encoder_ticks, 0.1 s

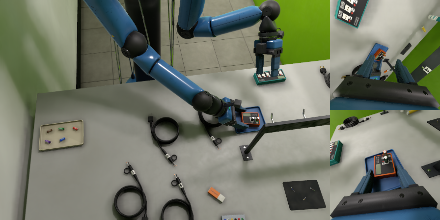R joints -51 33 45 48 -37 119, 437 375 24, 9 82 -57, 99 -12 0, 64. L joints 71 -11 135 38 -101 -119, 311 463 157, 66 4 -75, 66 43 61, 60. Torso joints 699. Base. Camera 907 10 991, -48 5 -87, 9 100 1
1473,2421,2555,2590,1627,3399,64,2853,1921,3580,2486,895,696,60,699,0,0,2048

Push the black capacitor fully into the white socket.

1474,2404,2604,2562,1603,3435,64,2853,1921,3581,2486,895,696,60,699,0,0,2048
